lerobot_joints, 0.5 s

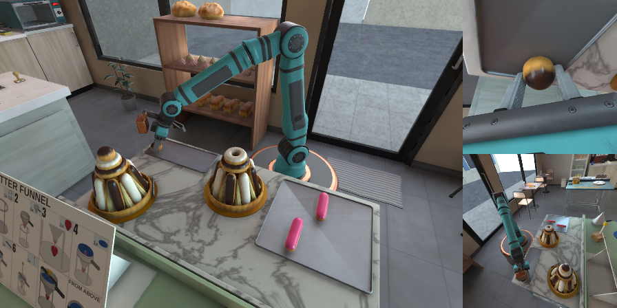R joints 48 7 111 -5 35 9, 536 -548 807, 26 -37 -89, 81 58 0, 48. Camera 1161 155 1444, -70 -35 -62, -44 90 0
{"j1.pos": 48.2, "j2.pos": 6.9, "j3.pos": 110.9, "j4.pos": -4.7, "j5.pos": 35.5, "j6.pos": 9.2, "grip.pos": 44}

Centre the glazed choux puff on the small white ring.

{"j1.pos": 47.4, "j2.pos": 4.4, "j3.pos": 109.1, "j4.pos": -4.7, "j5.pos": 39.9, "j6.pos": 9.5, "grip.pos": 43}
